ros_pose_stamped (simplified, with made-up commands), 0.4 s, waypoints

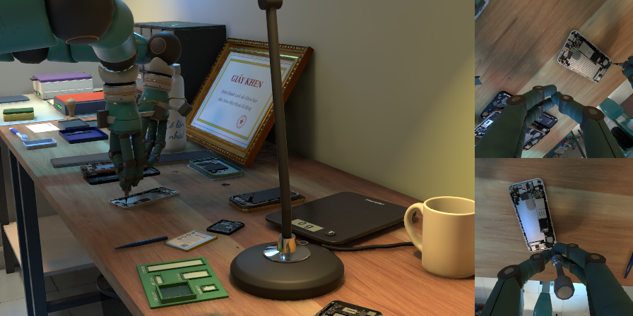R 501 -114 60, 0 0 -100, 14 -99 0, 4, tips 0 -11 145, 12 8 146, -12 12 145. L 581 20 57, -28 -12 -95, -70 -65 29, 0, tips 0 4 145, 12 -4 146, -12 -5 146. Base. Camera 172 -1256 391, 43 87 -25, 90 -45 -2
right_pose: {position: {x: 0.5010, y: -0.1142, z: 0.0604}, orientation: {x: 0.998, y: 0.069, z: 0.001, w: 0.002}}
right_gripper: {position: 0.0037}
right_thumb: {thumb_x: 0.0000, thumb_y: -0.0106, thumb_z: 0.1446}
right_index: {index_x: 0.0115, index_y: 0.0083, index_z: 0.1462}
right_middle: {middle_x: -0.0115, middle_y: 0.0121, middle_z: 0.1454}
left_pose: {position: {x: 0.5813, y: 0.0200, z: 0.0566}, orientation: {x: 0.903, y: -0.400, z: -0.106, w: 0.115}}
left_gripper: {position: 0.0000}
left_thumb: {thumb_x: 0.0000, thumb_y: 0.0043, thumb_z: 0.1446}
left_index: {index_x: 0.0115, index_y: -0.0039, index_z: 0.1462}
left_middle: {middle_x: -0.0115, middle_y: -0.0051, middle_z: 0.1459}
base: {forward: 0.0000, left: 0.0000, turn_left: 0.000}

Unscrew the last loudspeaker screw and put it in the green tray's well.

right_pose: {position: {x: 0.5010, y: -0.1142, z: 0.0583}, orientation: {x: 0.998, y: 0.069, z: 0.000, w: 0.002}}
right_gripper: {position: 0.0000}
right_thumb: {thumb_x: 0.0000, thumb_y: 0.0074, thumb_z: 0.1356}
right_index: {index_x: 0.0115, index_y: -0.0007, index_z: 0.1421}
right_middle: {middle_x: -0.0115, middle_y: -0.0080, middle_z: 0.1364}
left_pose: {position: {x: 0.5813, y: 0.0201, z: 0.0564}, orientation: {x: 0.903, y: -0.399, z: -0.106, w: 0.115}}
left_thumb: {thumb_x: 0.0000, thumb_y: 0.0027, thumb_z: 0.1440}
left_index: {index_x: 0.0115, index_y: -0.0026, index_z: 0.1455}
left_middle: {middle_x: -0.0115, middle_y: -0.0041, middle_z: 0.1455}
base: {forward: 0.0002, left: 0.0000, turn_left: 0.000}
